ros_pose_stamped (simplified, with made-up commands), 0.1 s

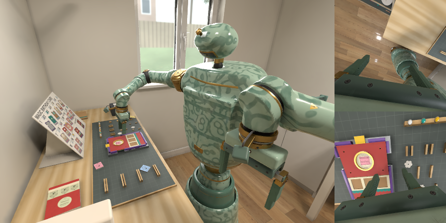R 389 -415 70, 8 -1 -100, -4 -100 1, 63. L 336 319 250, -1 0 -100, -1 -100 0, 110. Base. Camera 651 454 555, -52 -76 -39, -83 56 1
right_pose: {position: {x: 0.3895, y: -0.4147, z: 0.0695}, orientation: {x: 0.999, y: -0.022, z: 0.038, w: 0.006}}
right_gripper: {position: 0.0631}
left_pose: {position: {x: 0.3358, y: 0.3192, z: 0.2500}, orientation: {x: 1.000, y: -0.004, z: -0.005, w: 0.002}}
left_gripper: {position: 0.1100}
base: {forward: 0.0000, left: 0.0000, turn_left: 0.000}

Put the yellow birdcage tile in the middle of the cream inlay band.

right_pose: {position: {x: 0.3559, y: -0.4590, z: 0.0701}, orientation: {x: 0.998, y: -0.039, z: 0.053, w: 0.007}}
right_gripper: {position: 0.0601}
left_pose: {position: {x: 0.3358, y: 0.3194, z: 0.2499}, orientation: {x: 1.000, y: -0.004, z: -0.005, w: 0.002}}
